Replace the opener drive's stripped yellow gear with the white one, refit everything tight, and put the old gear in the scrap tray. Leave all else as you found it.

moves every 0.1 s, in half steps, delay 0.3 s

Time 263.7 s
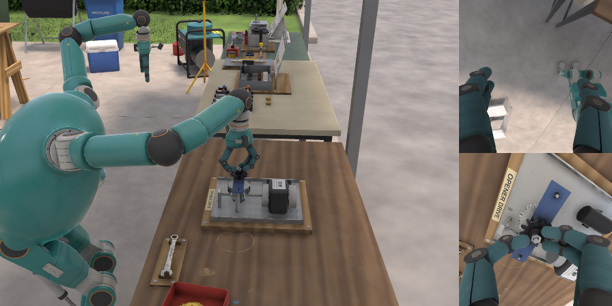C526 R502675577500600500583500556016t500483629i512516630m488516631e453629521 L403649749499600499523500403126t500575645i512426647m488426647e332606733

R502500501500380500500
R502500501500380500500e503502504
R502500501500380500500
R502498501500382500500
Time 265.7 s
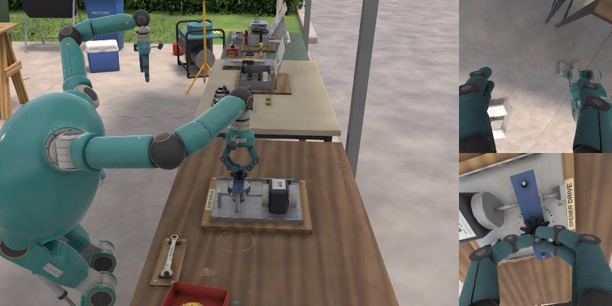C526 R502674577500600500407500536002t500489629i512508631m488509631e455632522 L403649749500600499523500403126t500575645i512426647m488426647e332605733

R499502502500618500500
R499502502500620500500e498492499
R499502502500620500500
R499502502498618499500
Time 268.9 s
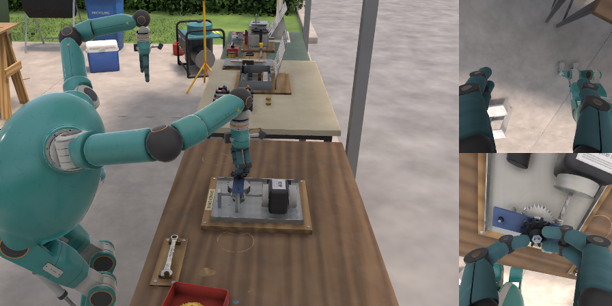C526 R502675577500600500537500407016t500483629i512517630m488516630e453626522 L403649749500600499523500403126t500575645i512426647m488426647e332606733

R500500500502396501500e501506498
R501500498500396500500t500505500i500496500m500496500
R501500498500396500500i500495500m500495500
R501500498500402500500t500505500m500495500e502504501
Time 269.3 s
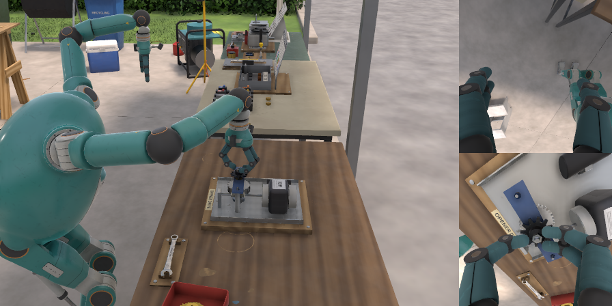C526 R501675577500600501592500461017t500482630i512517630m488516630e453628521 L403649749499600499523500403126t500575645i512426647m488426647e332606733

R501500498500438500500t500504500i500495500m500495500
R500500500t500498500i500495500m500495500
Ri500495500m500495500
Ri500495500m500495500
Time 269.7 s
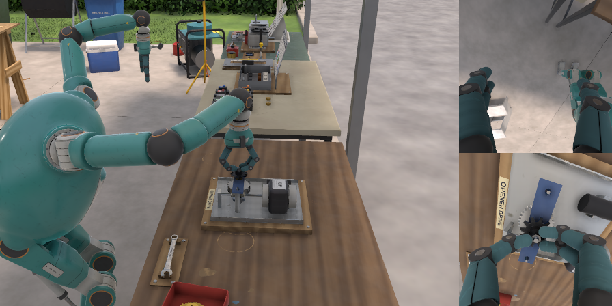C526 R502675577500600501595500531008t500487630i512512630m488512631e453629521 L403649749499600499523500403126t500575645i512426647m488426647e332606733

Rt500501499i500501500m500500499
Rt500504498i500500499m500499498
R497500501500514500500t500506497i500499498m500498498
R499500502500540500500t500503499i500499499m500498499
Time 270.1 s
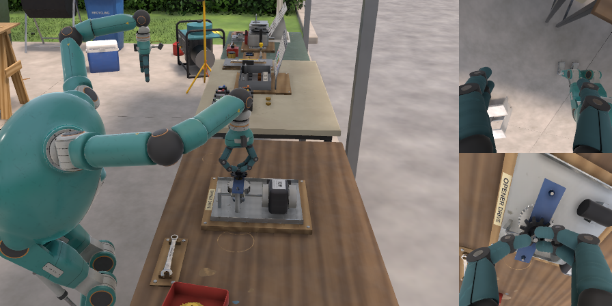C526 R502675577500600501594500535005t500485630i512507630m488507631e453629521 L404649749499600499523500403126t500575645i512426647m488426647e332606733

R499500502500560500500i500499500
R499500502500566500500m500496498
R499500502500566500500i500499500e499492502
R499502502500566500500t500503499m500494497
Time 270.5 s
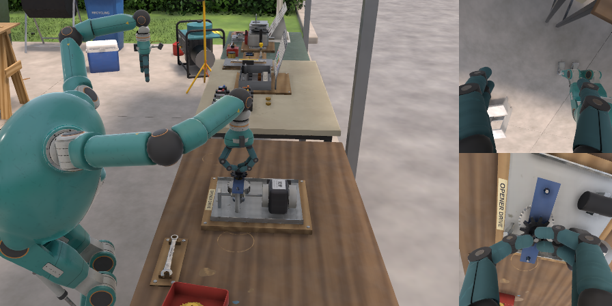C526 R502675577500600501599500516003t500488629i512507629m488509631e453629521 L403649749500600499523500403126t500575645i512426647m488426647e332606733

R501502503500566500500i500499500
R501502503500566500500m500492496
R501502503500566500500t500504498m500492495
R501502503500566500500i500498499m500493496e500490504
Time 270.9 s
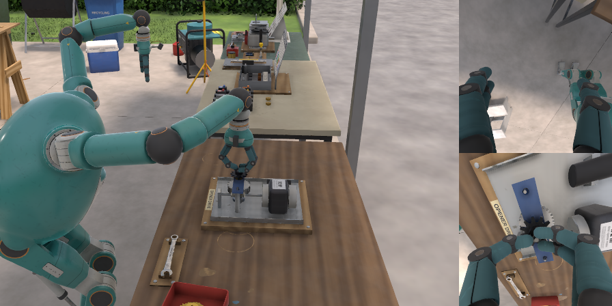C526 R502674577500600501594500467003t500488629i512506629m488510632e453628521 L403649749499600499523500403126t500575645i512426647m488426647e332606733

R501502503500566500500t500504498m500496499
R501502503500566500500
R501502503500566500500
R501504503500566500500
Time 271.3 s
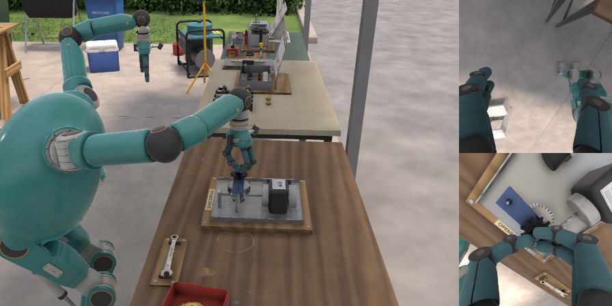C526 R502674577500600500567500426000t500489629i512505629m488508630e453627521 L403649749500600499523500403126t500575645i512426647m488426647e332606733

R502504501500566500500
R502504501500566500500t500504498i500501501m500492496e499494502
R502502501498550499500
R503504499498526499500t500504498i500500501m500496499
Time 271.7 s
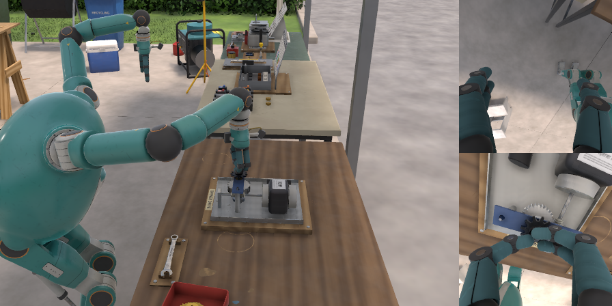C526 R502674577500600500524500403000t500489629i512503628m488510632e453626521 L403649749500600499523500403126t500575645i512426647m488426647e332606733

Rt500504498
Ri500499501
Rm500499500
R501500498500500500500t500504498
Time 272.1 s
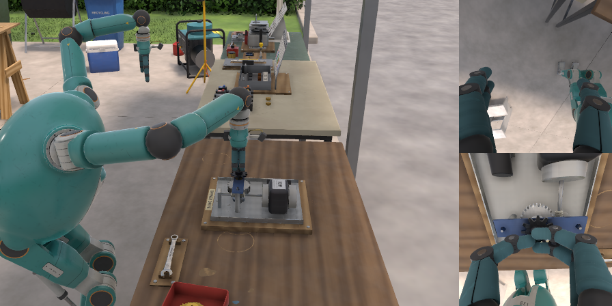C526 R502674578501600500494500400000t500491628i512503627m488503628e453625522 L403649749500600499523500403126t500575645i512426647m488426647e332606733

Ri500499501
Rm500499500
R501502498t500504498m500498500
R500500500500500500500
hold
Rt500505498i500499500
hold
Rt500504498
Rt500500499i500503501m500503500
Rt500494500i500510502m500510501
Rt500491501i500513502m500514501
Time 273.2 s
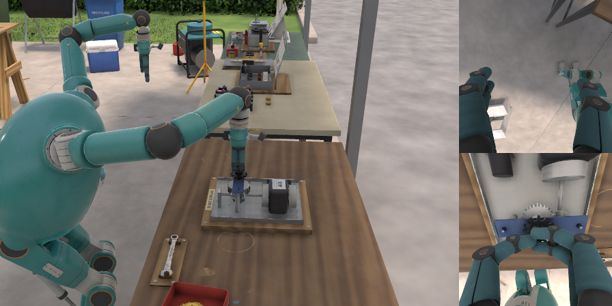C526 R502674578501600500493500400000t500492629i512502628m488502629e453625522 L403649749500600499523500403126t500575645i512426647m488426647e332606733

Rt500492501i500513502
Ri500511502
Ri500509502
Ri500507502
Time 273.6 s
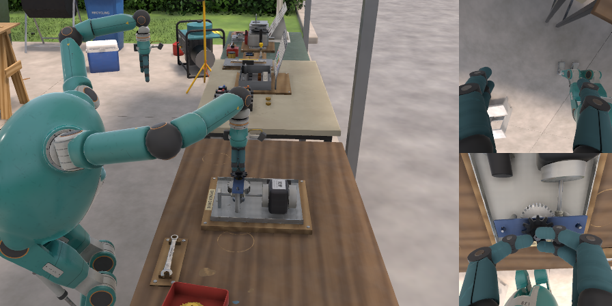C526 R502674578501600500493500400007t500486629i512510629m488512630e453625522 L403649749500600499523500403126t500575645i512426647m488426647e332606733

Ri500500501
Ri500497500
hold
hold
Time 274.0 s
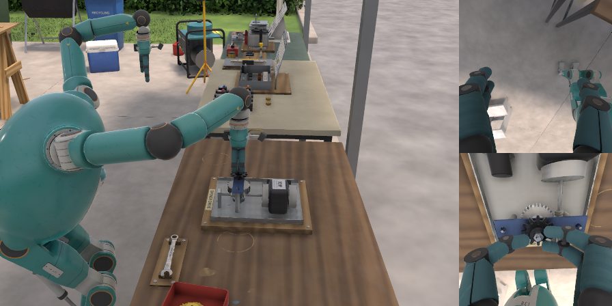C526 R502674578501600500493500400018t500483630i512520631m488516630e453625522 L403649749499600499523500403126t500575645i512426647m488426647e332606733

R501502498500454500500
R500504496500408500500
R500504496500388500500
R499502497499384502500e499504497
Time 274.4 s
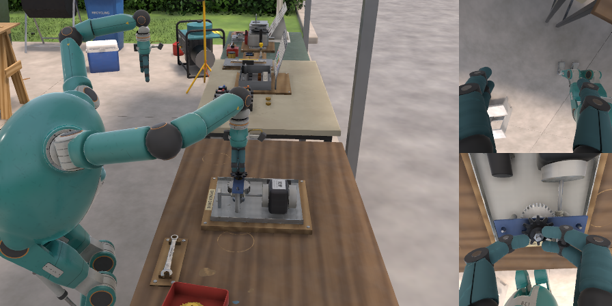C526 R502674578501600500497500400016t500483630i512517631m488516630e453625522 L403649749500600499523500403126t500575645i512426647m488426647e332606733

R498500499499382502500
R498500499502380501500
R499502497502380501500
R501502498500382500500e499504497
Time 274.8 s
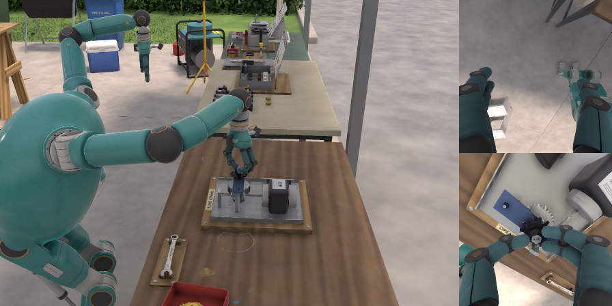C526 R502675577501600500573499431016t500483630i512516631m488516630e453627521 L404649749499600499523500403126t500575645i512426647m488426647e332606733

R500500500500382500500
R500500500500380500500t500502500m500498500
R501502498500380500500t500505500m500495500
R502500496500384500500e502504501
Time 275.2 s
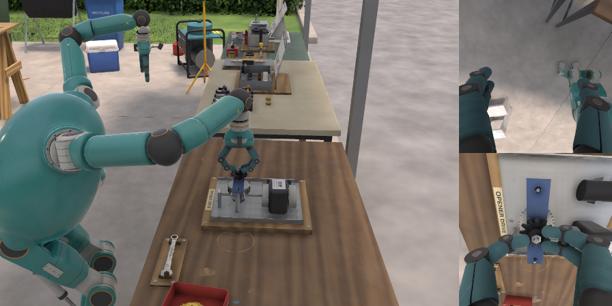C526 R502675577500600501599500513016t500483630i512516631m488516630e453629521 L403649749500600499523500403126t500575645i512426647m488426647e332606733

R501500498500422500500t500504500m500495500
R500500500500468500500t500498500m500495500
Rm500495500
Rm500495500
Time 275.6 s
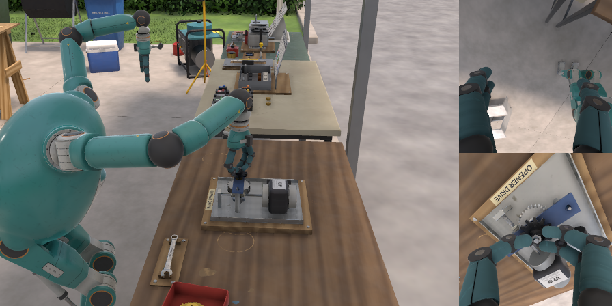C526 R502675576500600500556500583010t500487630i512517631m488512631e454630521 L403649749499600499523500403126t500575645i512426647m488426647e332606733

Rt500501500m500500499
R500502500500508500500t500503499i500497499m500499499
R500502500500532500500t500506497i500496498m500498498
R500500500500556500500
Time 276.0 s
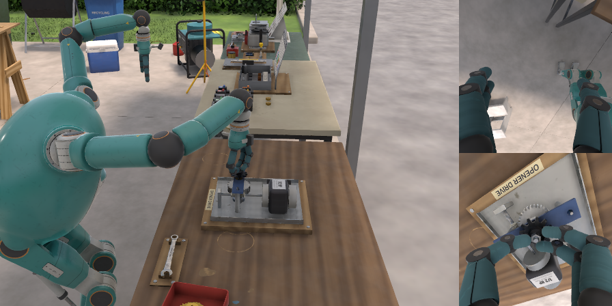C526 R502675577500600500550500587010t500485630i512517631m488507631e454630521 L404649749499600499523500403126t500575645i512426647m488426647e332606733

R499500502500566500500t500502499m500498499
R498500504500568500500t500501500i500500501e496492498
R498500504500566500500i500500501
R498500504500566500500t500502499
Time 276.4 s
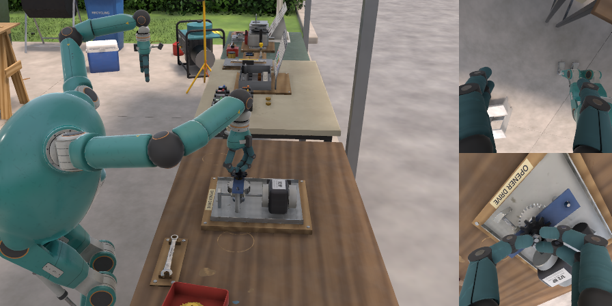C526 R502675576500600500572500569005t500488628i512513629m488507630e454631521 L404649749499600499523500403126t500575645i512426647m488426647e332606733

R500500504500568500500
R500502504500568500500i500500499
R501502503500568500500t500502499i500499499m500498499e499492502
R501502503500568500500
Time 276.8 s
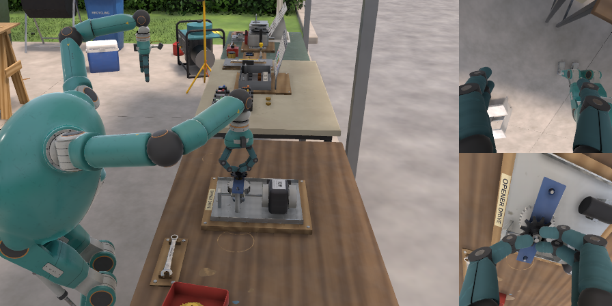C526 R501675576500600500597500525005t500488629i512513630m488507630e453629521 L403649749500600499523500403126t500575645i512426647m488426647e332606733

R500500504500568500500
R501500503500568500500t500503499i500499500
R503502504500568500500m500497499
R503502504499568497500e500490504
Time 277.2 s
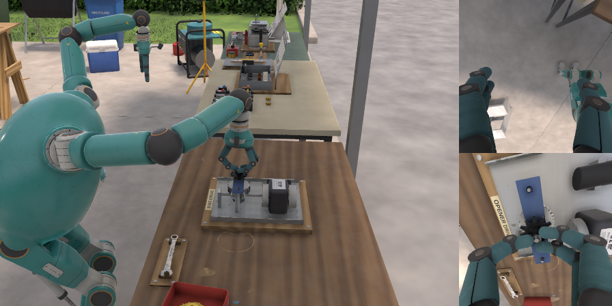C526 R501675577500600500597500475004t500488628i512513629m488507630e453628521 L403649749500600499523500403126t500575645i512426647m488426647e332606733

R503502504498568499500t500504499i500499500m500497499
R504502502500568500500
R505502503500568500500i500498500
R505502503500568500500m500497499
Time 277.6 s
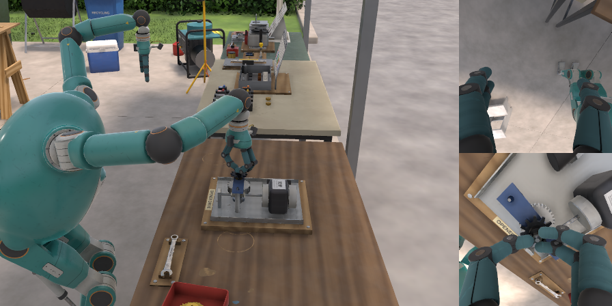C526 R501675577501600500572499431003t500489628i512512629m488506629e453627521 L403649749500600499523500403126t500575645i512426647m488426647e332606733

R504502502500568500500t500502499i500499500
R504504502500568500500t500503499m500496499e497492501
R504504500500568500500
R504504500500568500500
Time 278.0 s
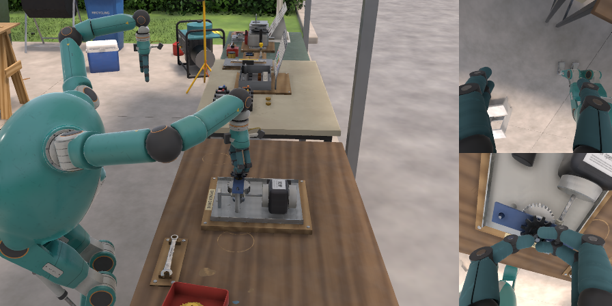C526 R501675577500600500530500405002t500490628i512511629m488507630e453627521 L403649749500600499523500403126t500575645i512426647m488426647e332606733

R504506500498568499500t500504498i500499500m500495499
R503506499498562499500
R501506498500538500500
hold
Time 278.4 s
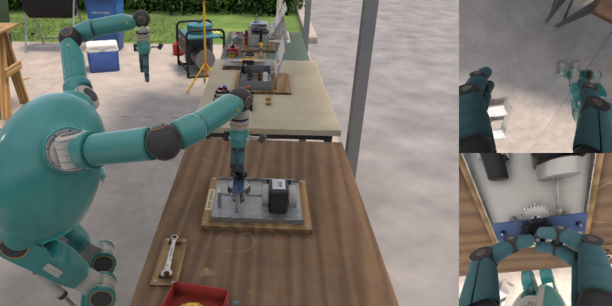C526 R502675578500600500479500402001t500490629i512510629m488507629e453626522 L403649749500600499523500403126t500575645i512426647m488426647e332606733

R500500500500496500500
hold
hold
Rt500505498i500499499m500495499
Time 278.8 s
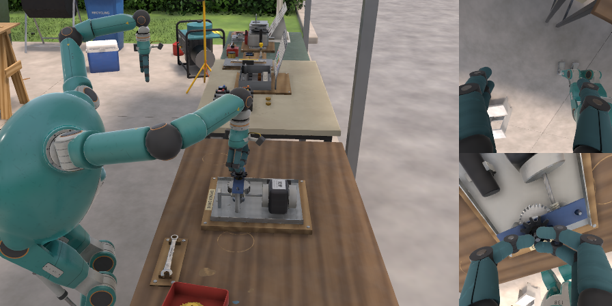C526 R502675577501600500458500409001t500490629i512509630m488507629e453625522 L403649749500600499523500403126t500575645i512426647m488426647e332606733

hold
Rt500503498m500496499
Rt500501499i500500499m500499499
Rt500499500i500501500m500501500
R500500500t500497500i500503500m500502500
Rt500496500i500504500m500504500
Rt500495500i500506500m500507500
Rt500495500i500508500m500510501
Ri500509501m500511502
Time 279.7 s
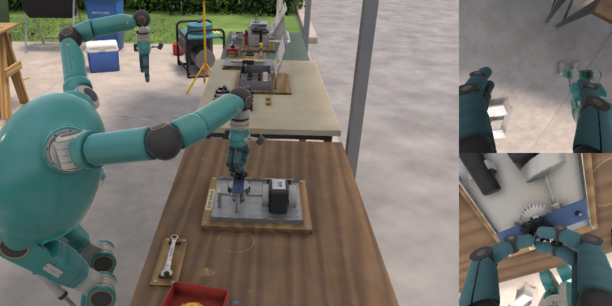C526 R502674578501600500460500408002t500489629i512510630m488507629e453625522 L403649749500600499523500403126t500575645i512426647m488426647e332606733

Ri500504501m500506501
Ri500500501m500501501
hold
Ri500498500
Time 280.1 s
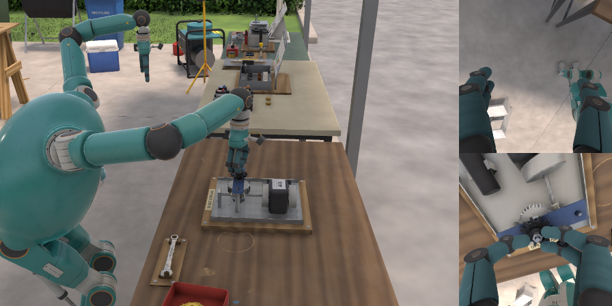C526 R502674577501600500460500408016t500483629i512517630m488516630e453625522 L403649749500600499523500403126t500575645i512426647m488426647e332606733

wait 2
R500488500
R500476500t500497501i500502500m500502500
R498468499
R496470494497496501500t500498500
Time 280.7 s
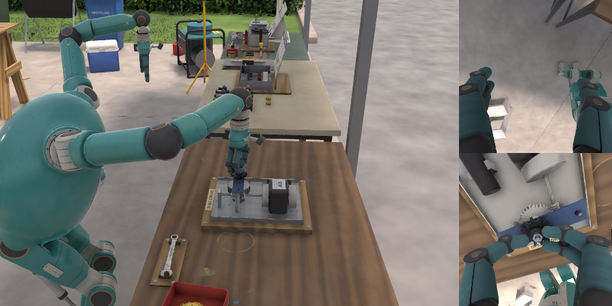C526 R502674578501600500460500408017t500482629i512517631m488517631e453625522 L403649749500600499523500403126t500575645i512426647m488426647e332606733

R486476478497484501500
R471484462498472499500
R456490444498460499500
R447494433498452499500
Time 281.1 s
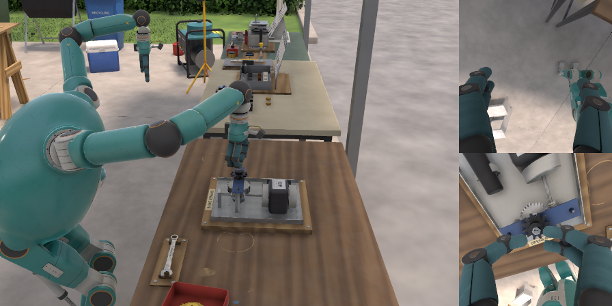C526 R502668577501600499461500408021t500480630i512518631m488519631e452623522 L403649749500600499523500403126t500575645i512426647m488426647e332606733

R445498428500448500500
R445500428499446502500
R445500428497446501500
R445500428498446499500
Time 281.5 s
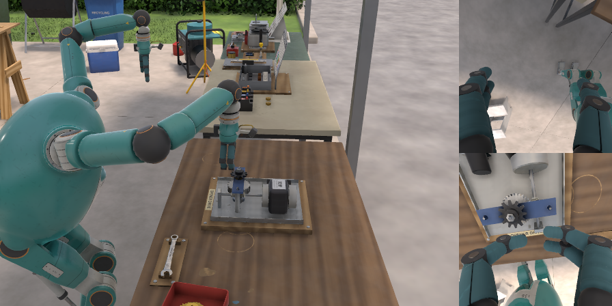C526 R493666566502600498488498401021t500480629i512519631m488519631e445623511 L403649749500600499523499403126t500575645i512426647m488426647e332606733

R444500427498446499500
R444500427497448501500
R445498428497446501500
R445500428499446502500
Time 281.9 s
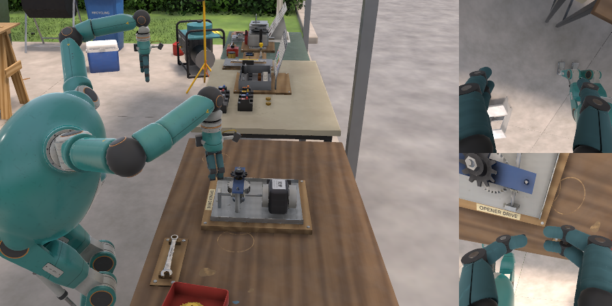C526 R481666550504600498529497404021t500480629i512519631m488519631e431625496 L404649749500600499523499403126t500575645i512426647m488426647e332606733

R445502428499446502500
R446506431497444501500e416514467
R452522438498440499500
R459540446500440500500
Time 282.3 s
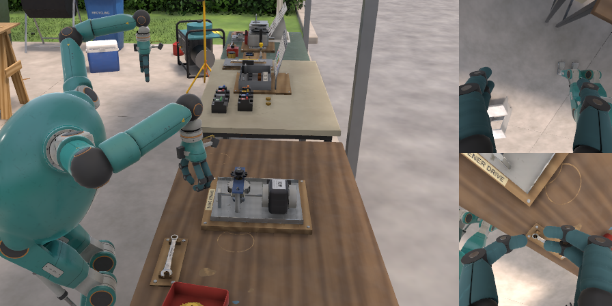C526 R469666534504600498564496423021t500480629i512519631m488519631e414626485 L404649749500600499523499403126t500575645i512426647m488426647e332606733

R469560459499440502500
R481572475497442501500
R491576487497452501500
R496570494499464502500e490508498
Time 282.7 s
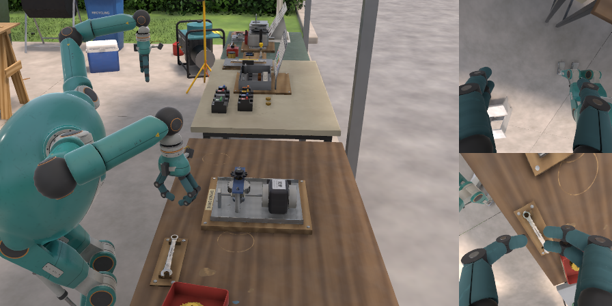C526 R459671520505600500590495458022t500480629i512519631m488519631e395629479 L403649749500600499523499403126t500575645i512426647m488426647e332606733

R500552500500478500500
R501534503
R500516500
hold
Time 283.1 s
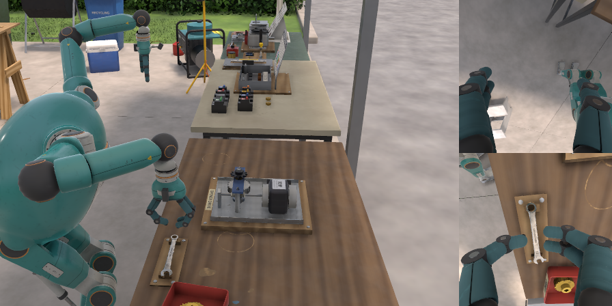C526 R456687516504600500600496493022t500480629i512519631m488519631e389630478 L403649749500600499523500403126t500575645i512426647m488426647e332606733

R500500500
hold
R500502500
R499512497
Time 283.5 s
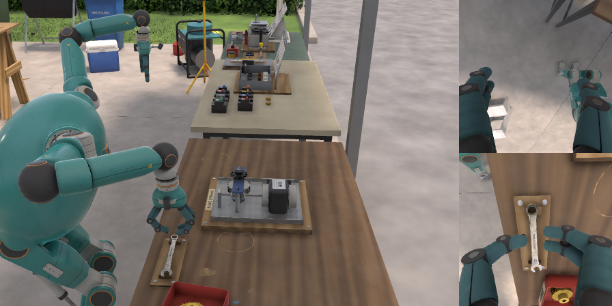C526 R456691516505600500600495496022t500480629i512519631m488519631e389630478 L403649749500600499523500403126t500575645i512426647m488426647e332606733

R498524495
R499540493499502502500
R499550493
R498544495
R499528497
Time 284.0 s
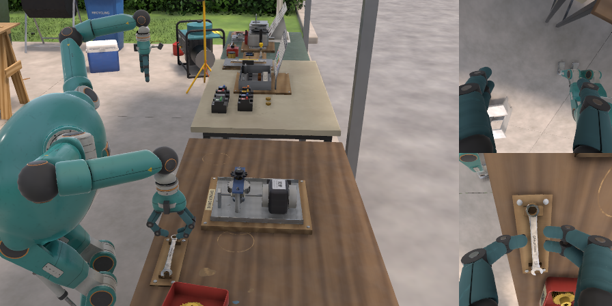C526 R456695516505600500600495496022t500480629i512519631m488519631e389630478 L403649749500600499523500403126t500575645i512426647m488426647e332606733

R500512500
R500504500
hold
Rt500505500i500496500m500496500
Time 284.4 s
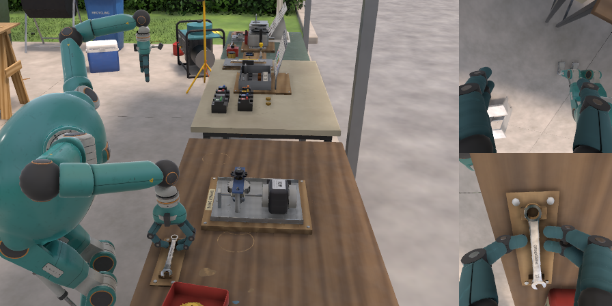C526 R456703515504600500600496495022t500480629i512519631m488519631e390629479 L403649749500600499523500403126t500575645i512426647m488426647e332606733

Rt500506500i500495500m500495500
Ri500495500m500495500
Rt500503500i500495500m500495500
Rt500502500i500495500m500495500
Rt500498500i500499500m500497500
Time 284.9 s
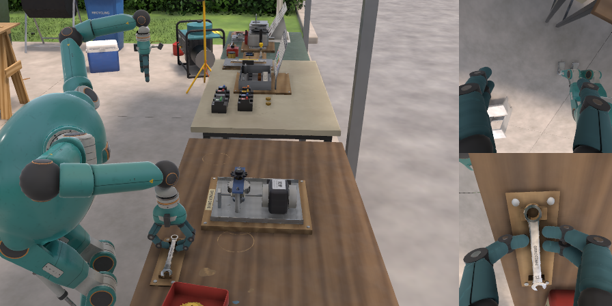C526 R456703515504600500600496495015t500484629i512516631m488516631e390629479 L403649749500600499523500403126t500575645i512426647m488426647e332606733

Rt500500499i500499499m500499499
Rt500502498i500499498m500499498
Ri500498498
Rt500504499i500497499m500498499
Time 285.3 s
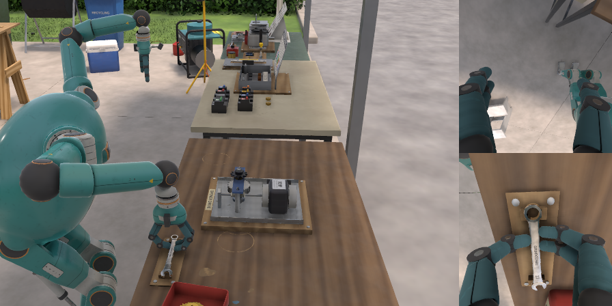C526 R456703515504600500600496495011t500484630i512512631m488512631e390629479 L403649749500600499523500403126t500575645i512426647m488426647e332606733

hold
hold
Rm500497499
Rt500504498i500496498m500496498
Rt500510494i500491496m500491496
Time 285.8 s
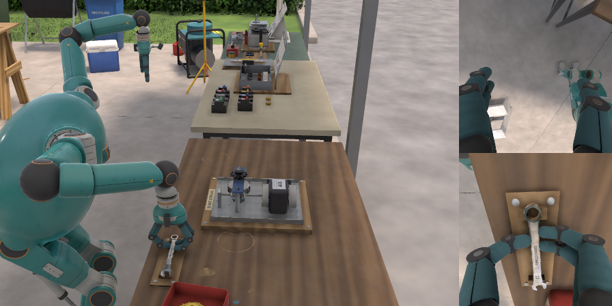C526 R456703515504600500600496495009t500486629i512512630m488512631e390629479 L403649749500600499523500403126t500575645i512426647m488426647e332606733

R500498500t500516489i500487492m500487492
Rt500517488i500486491m500486491
R500500500t500515491i500486493m500486493
Rt500513492i500488494m500488494
R500500500t500511494i500490496m500490496
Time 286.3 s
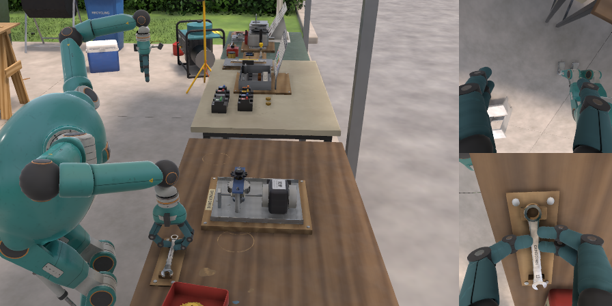C526 R456703515504600500600496495005t500488628i512510630m488510630e390629479 L403649749500600499523500403126t500575645i512426647m488426647e332606733

Rt500509495i500493496m500492496
Rt500506496i500495497m500494497
R500500500t500504498i500497498m500497498
Rt500502499i500498499m500498499
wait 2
R500492500
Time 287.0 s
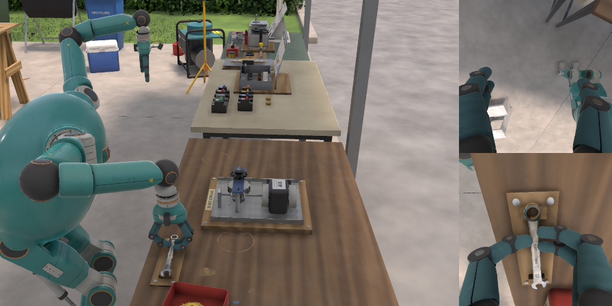C526 R456702515504600500600496495005t500488629i512510630m488510630e389629478 L403649749499600499523500403126t500575645i512426647m488426647e332606733

R500482500
R502464501498498499500e496506498
R502452501498496499500e496506498
R507454503500486500500e504502500
R514462507500472500500e515502501
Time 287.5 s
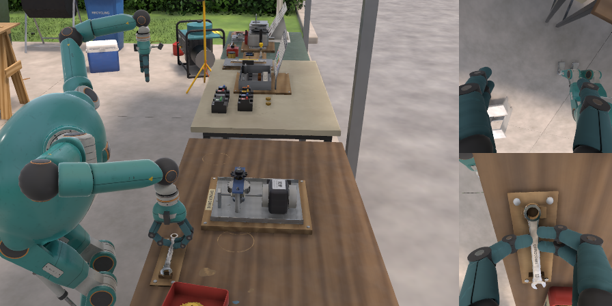C526 R456701515504600500600496495005t500487629i512510630m488510630e389629478 L404649749499600499523500403126t500575645i512426647m488426647e332606733

R524468516500452500500
R531472519500434500500
R535472521498426499500
R536470521499422497500
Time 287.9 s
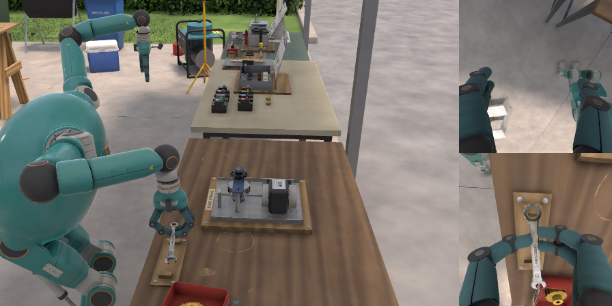C526 R457691516505600500600495507005t500487629i512510630m488510630e390630478 L403649749500600499523500403126t500575645i512426647m488426647e332606733

R537468524501420498500
R538470522500420500500
R540470523498420499500
R538470522499420497500
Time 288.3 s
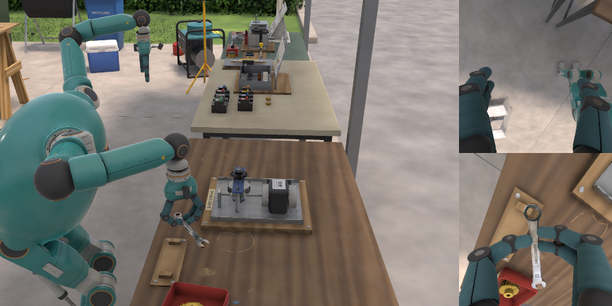C526 R464685520505600502582495557005t500487629i512510630m488510630e398629480 L403649749499600499523500403126t500575645i512426647m488426647e332606733

R537470524501420498500
R537470524500420500500
R538470522500420500500
R538470522501420498500
